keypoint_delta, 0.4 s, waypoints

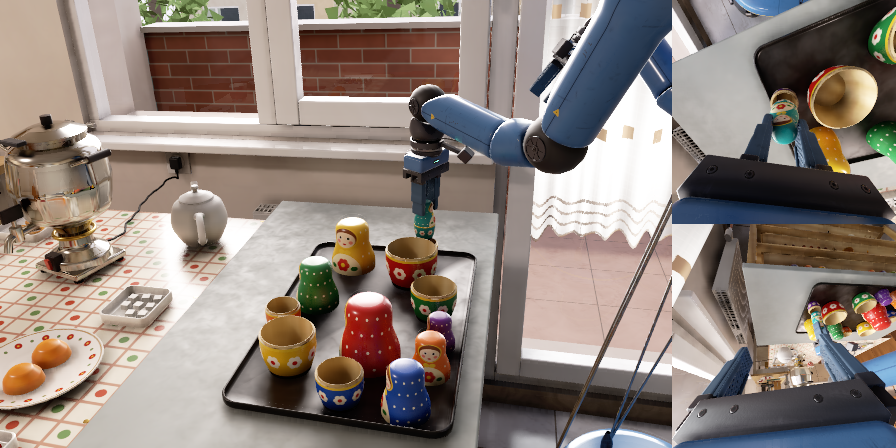R 439 347 1369, -61 79 0, 1 0 -100, 94. L 163 541 1234, -2 100 2, -71 0 -70, 33. Base. Camera 676, -2 42 91, 100 5 0

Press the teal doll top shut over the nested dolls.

R500500500 L502536498523500523476500477 B500500500
